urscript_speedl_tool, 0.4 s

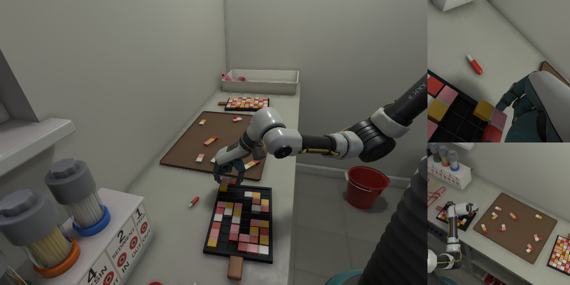R 13 478 531, -2 100 0, -98 -2 20, 27, tips 15 18 124, 15 74 125, 7 45 63, -10 43 55, -22 42 50. Base. Camera 526, -4 53 85, 100 7 0

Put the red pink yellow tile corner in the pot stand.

speedl(in_tool([0.003, -0.002, 0.010, -0.02, 0.00, 0.01]), a=5)
rq_move(225)
set_thumb([0.000, 0.000, 0.000])
set_index([0.000, 0.000, 0.000])
set_middle([0.000, 0.000, 0.000])
set_ring([0.000, 0.000, 0.000])
set_little([0.000, 0.000, 0.000])
set_base([0.000, 0.000, 0.000])
